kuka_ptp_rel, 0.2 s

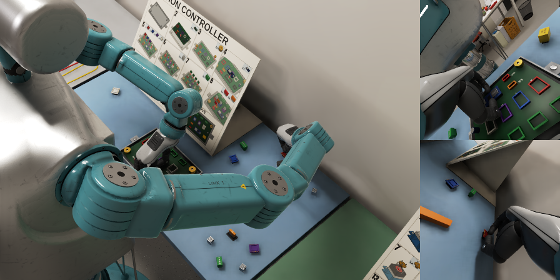R joints 65 22 -77 44 104 -43 -70, 607 -160 810, 14 -2 -99, 35 93 3, 0, tips 18 36 105, 19 53 106, 7 44 66. L joints 63 11 -93 82 96 -88 -111, 294 23 817, -1 -4 -100, 100 -1 -1, 9, tips 17 -28 107, 18 -62 108, 6 -44 68. Torso joints 349. Base. Camera -112 -652 1917, 42 47 -78, 76 -65 1

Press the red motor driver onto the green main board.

R: PTP_REL {A1 1.51, A2 5.84, A3 -3.52, A4 12.60, A5 -5.38, A6 3.02, A7 12.90}
R: SET_thumb({thumb_x -0.5, thumb_y 1.3, thumb_z 0.0})
R: SET_index({index_x 0.2, index_y -2.8, index_z 0.3})
R: SET_middle({middle_x 0.0, middle_y 0.5, middle_z -1.5})
L: PTP_REL {A1 0.07, A2 -0.05, A3 0.03, A4 0.04, A5 0.06, A6 -0.06, A7 0.10}
L: GRIP(11.2)
L: SET_thumb({thumb_x 0.0, thumb_y 2.0, thumb_z 0.1})
L: SET_index({index_x 0.0, index_y -3.1, index_z 0.6})
